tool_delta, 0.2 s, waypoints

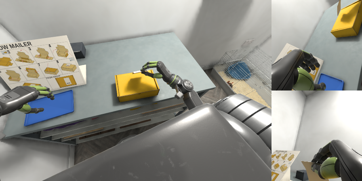R 40 410 362, -93 30 20, -18 -86 48, 0, tips 15 42 124, 21 55 125, 4 52 125, -12 50 121, -27 50 109. L -374 399 179, -5 97 22, -44 18 -88, 42, tips 15 -19 125, 21 -75 125, 4 -76 125, -12 -76 122, -28 -78 109. Base. Head -24 59. Camera 601, 0 86 52, 100 0 0

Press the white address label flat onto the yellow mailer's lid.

R499500501500500500500t500508497i499494498m500494497r500500500l500500500 L499500500500500500501t500500500i500500500m500500500r500500500l500500500 B500500500
